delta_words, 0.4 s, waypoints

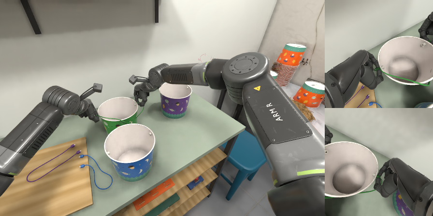R -107 441 600, -19 98 -11, -53 -1 85, 0, tips 19 36 106, 19 55 108, 7 45 62, -10 43 56, -22 42 51. L -269 439 496, 27 95 15, 46 1 -89, 0, tips 18 -37 106, 19 -56 108, 6 -45 63, -10 -43 56, -22 -42 51. Base. Camera 567, 1 61 79, 100 -1 0

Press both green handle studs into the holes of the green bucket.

R left 2 down 3 tipaway 0t501517489i504483489m500500500r500500500l501500501 L right 1 down 4 away 2t502483491i504516490m500501500r500500500l500500500 B500500500
